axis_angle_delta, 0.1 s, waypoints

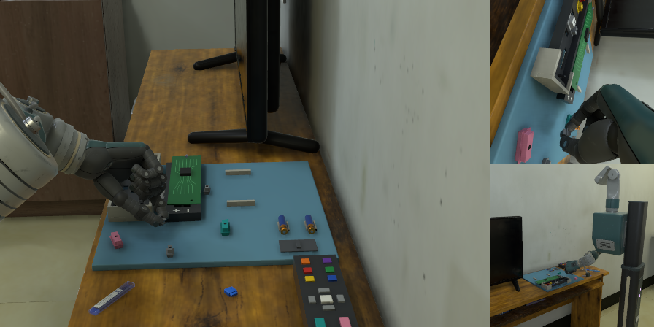R 402 -131 47, 53 -54 -65, 70 71 -1, 0, tips 15 37 125, 16 58 125, 7 44 70, -10 41 62, -21 40 56. Base. Camera 253 -1047 516, 27 88 -39, 95 -30 -1

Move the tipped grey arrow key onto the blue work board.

position: 0.0 0.0 -0.7; rotation: 0.68 -0.67 -0.30 6.1; thumb: 0.0 0.3 -0.1; index: 0.1 -0.4 -0.1; middle: 0.0 0.0 0.0; ring: 0.0 -0.1 0.0; little: 0.0 0.0 0.0
base: 0.0 0.0 0.0
